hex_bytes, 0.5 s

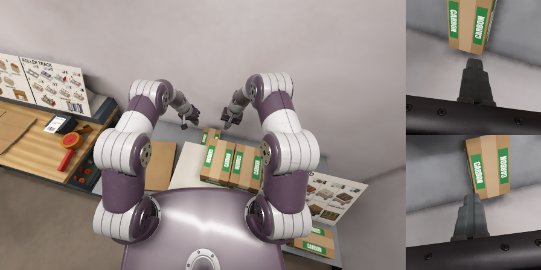R 124 728 505, -16 99 4, -96 -17 23, 0. L -37 733 536, 34 93 14, -91 28 30, 0. Base. Head 0 58. Camera 1004, 0 85 53, 100 0 0

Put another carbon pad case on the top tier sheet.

77D706D567E980782EFFF8C3999D328227EE838FFF800800800800800
